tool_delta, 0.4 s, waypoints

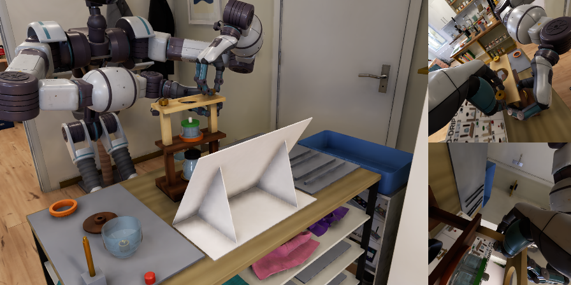R -21 340 1114, 56 25 -79, 82 0 58, 18, tips 22 38 152, 30 75 154, 6 76 155. L -16 258 1107, 1 100 1, 70 -2 72, 24, tips 22 -36 152, 35 -82 154, 9 -80 154. Base. Camera 588, -1 38 93, 100 3 0

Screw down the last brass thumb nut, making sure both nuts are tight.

R502499501501500500485t506533487i499477491m500488495 L501500501501501411507t501504500i500496500m500496500 B500500500
